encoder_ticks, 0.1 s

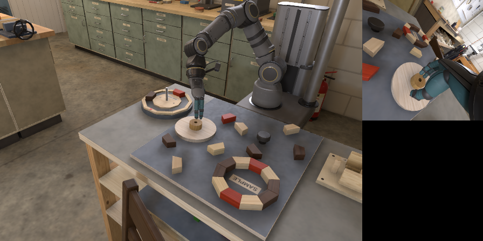R joints -100 -32 -108 100 0 46 -51, 496 -75 72, -3 4 -100, 82 58 0, 44, tips 13 11 104, 18 67 105, 4 68 105. Torso joints 428. Base. Camera 1136 350 535, -66 -52 -55, -63 78 1
907,1690,820,3186,2050,2574,1465,44,13,11,104,18,67,105,4,68,105,428,0,0,2048

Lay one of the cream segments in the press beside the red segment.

671,1609,755,3059,1973,2611,1481,45,13,11,104,18,68,105,4,68,105,428,0,0,2048
